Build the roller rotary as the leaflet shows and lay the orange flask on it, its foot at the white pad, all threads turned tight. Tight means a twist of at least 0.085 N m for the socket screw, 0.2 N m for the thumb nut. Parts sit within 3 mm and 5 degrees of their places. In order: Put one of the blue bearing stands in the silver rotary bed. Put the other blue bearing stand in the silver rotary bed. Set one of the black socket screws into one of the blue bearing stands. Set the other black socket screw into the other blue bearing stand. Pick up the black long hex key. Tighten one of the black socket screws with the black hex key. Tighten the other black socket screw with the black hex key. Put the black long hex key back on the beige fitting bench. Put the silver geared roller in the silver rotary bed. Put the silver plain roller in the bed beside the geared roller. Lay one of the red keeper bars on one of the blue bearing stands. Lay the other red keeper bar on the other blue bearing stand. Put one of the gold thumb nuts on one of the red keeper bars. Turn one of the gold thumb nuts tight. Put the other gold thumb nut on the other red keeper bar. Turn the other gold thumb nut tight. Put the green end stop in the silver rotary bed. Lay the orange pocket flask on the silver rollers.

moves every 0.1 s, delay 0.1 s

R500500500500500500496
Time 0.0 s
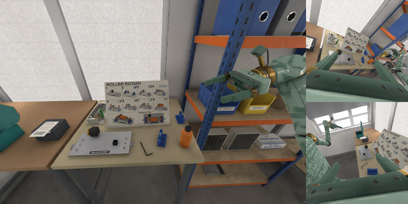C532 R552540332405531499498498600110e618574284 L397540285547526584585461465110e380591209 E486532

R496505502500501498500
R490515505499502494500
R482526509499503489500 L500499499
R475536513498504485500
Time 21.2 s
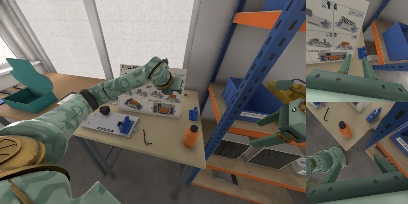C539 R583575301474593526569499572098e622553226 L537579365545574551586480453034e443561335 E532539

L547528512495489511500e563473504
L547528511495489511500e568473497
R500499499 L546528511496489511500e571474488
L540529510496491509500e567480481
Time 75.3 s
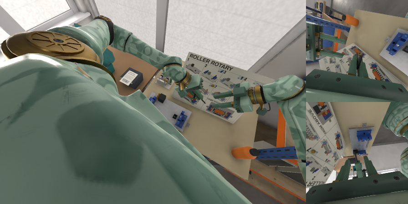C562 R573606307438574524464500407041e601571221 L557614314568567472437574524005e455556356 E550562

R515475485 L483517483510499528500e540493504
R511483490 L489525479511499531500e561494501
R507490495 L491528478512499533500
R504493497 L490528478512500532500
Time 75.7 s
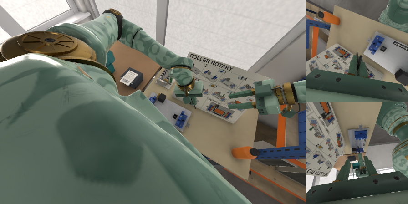C562 R579596301438575523465500406041e605567217 L551622307536592486413539532005e478553355 E550562

L491530481510500527500
L493532486507499520500
L495526492504500511500
L498519497
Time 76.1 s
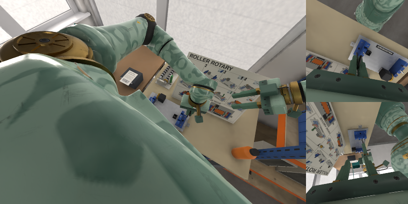C562 R580595301437574523465500406041e605566217 L547634301503600499406503534005e496555349 E550562

L499512499
L500506499
L500502499500500500500
hold
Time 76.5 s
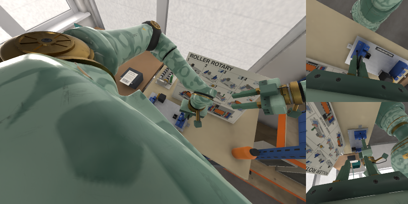C562 R580595301437574523465500406041e606566217 L547640300500600500406500534005e498558347 E550562

hold
hold
hold
L500500500500476500500
L499500500500453500500
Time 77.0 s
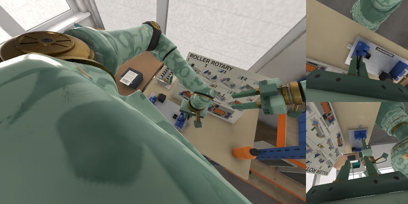C562 R580595301437574523465500406041e606566217 L547640300500600500402500520005e498559347 E550562

L499500501501445500500
L499500501501445500500
L499500500500445501500e488520495
L499500500500445501500
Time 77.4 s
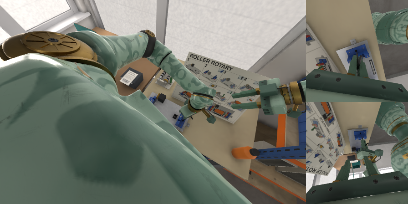C562 R580595301437574523465500406041e606566217 L547640300500600500419500441005e493567345 E550562

L499500500501444500500e493513496
L500500500501444500500e498505499
L500500500501445500500e500501500
L500499500500445501500e500500500
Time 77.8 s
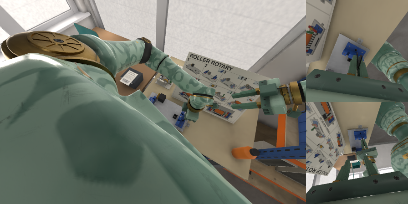C562 R580595301437574523465500406041e606566217 L547640300500600500491500400005e491571344 E550562

L499499499500445501500e500500500
L499500499501445500500e500500500
L500500499501445500500e500500500
L500499500500445501500e501499500
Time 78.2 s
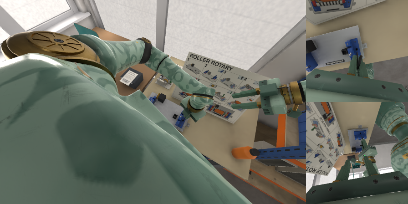C562 R580595301437574523465500406041e606566217 L547640300500600500560500420005e491571344 E550562

L500499500500445501500e500501500
L500500500500445500500e499502499
L500500500500444500500e499501499
L500499500500444501500e500500500
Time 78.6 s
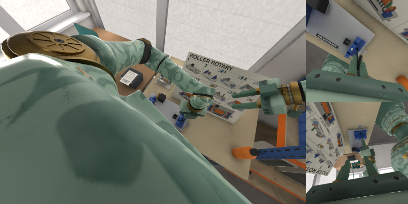C562 R580595301437574523465500406041e606566217 L547640300500600500600500492005e491571344 E550562

L499500499500445501500e501500500
L499500499501449501500
L500499500501468500500
L499500500500489500500
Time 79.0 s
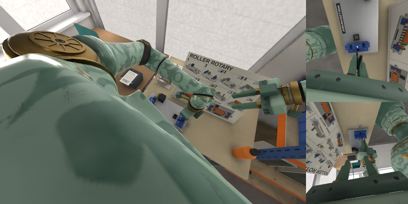C562 R580595301437574523465500406041e606566217 L547640300500600500577500564005e490572344 E550562

L499500500500498500500
hold
hold
L500499499500500500500
L500500500500498500500
